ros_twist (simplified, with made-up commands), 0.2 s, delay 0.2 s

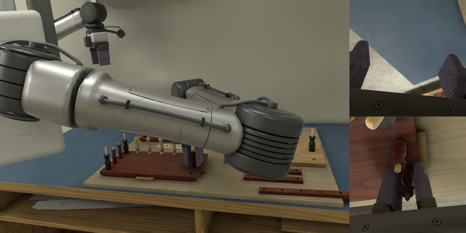R 398 -113 51, 0 0 -100, 71 -71 0, 19. L 321 404 292, 0 0 -100, 0 -100 0, 94. Base. Camera 24 -777 379, 43 86 -26, 88 -46 -8

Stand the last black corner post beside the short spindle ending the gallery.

right_twist: {linear: {x: -0.001, y: 0.000, z: 0.095}, angular: {x: 0.00, y: 0.00, z: 0.00}}
right_gripper: {position: 0.019}
left_twist: {linear: {x: 0.000, y: 0.000, z: 0.000}, angular: {x: 0.00, y: 0.00, z: 0.00}}
left_gripper: {position: 0.094}
cmd_vel: {linear: {x: 0.000, y: 0.000}, angular: {z: 0.00}}
